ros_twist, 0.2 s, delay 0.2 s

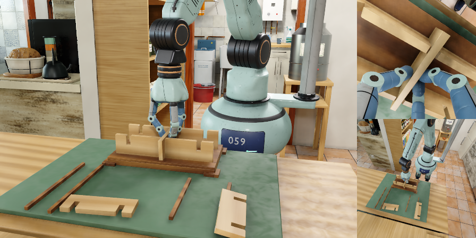R 400 -173 78, 0 -1 -100, 0 100 -1, 7, tips 0 -14 147, 7 8 145, -7 8 144. Base. Camera 1211 52 358, -93 -23 -27, -24 97 0

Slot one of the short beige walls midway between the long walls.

twist: {linear: {x: 0.000, y: 0.000, z: 0.000}, angular: {x: 0.00, y: 0.00, z: 0.00}}
gripper: {position: 0.024}
thumb: {thumb_x: 0.000, thumb_y: -0.028, thumb_z: -0.003}
index: {index_x: 0.040, index_y: 0.014, index_z: 0.006}
middle: {middle_x: -0.041, middle_y: 0.014, middle_z: 0.006}
cmd_vel: {linear: {x: 0.000, y: 0.000}, angular: {z: 0.00}}
